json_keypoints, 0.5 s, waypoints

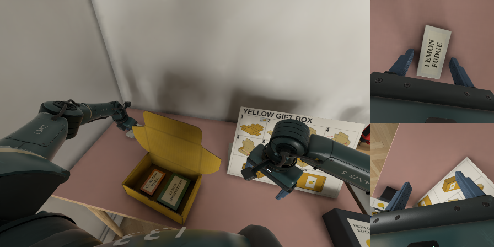R 410 -89 185, 12 -7 -99, 48 88 0, 92. L 563 553 22, 34 -2 -94, -4 -100 0, 75. Base. Head 24 41. Camera 107 34 614, 69 30 -66, 40 -92 0
{"right": {"points": [395.2, -80.2, 303.8, 382.6, -137.8, 185.2, 436.6, -39.3, 184.8]}, "left": {"points": [521.2, 555.1, 134.9, 560.4, 505.5, 22.3, 564.6, 600.5, 22.1]}, "base": [0.0, 0.0, 0.000], "head": [0.411, 0.714]}

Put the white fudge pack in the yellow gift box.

{"right": {"points": [395.4, -80.3, 303.9, 382.8, -137.9, 185.3, 436.8, -39.4, 184.9]}, "left": {"points": [521.4, 555.0, 133.7, 561.6, 521.1, 21.1, 564.4, 585.4, 21.1]}}
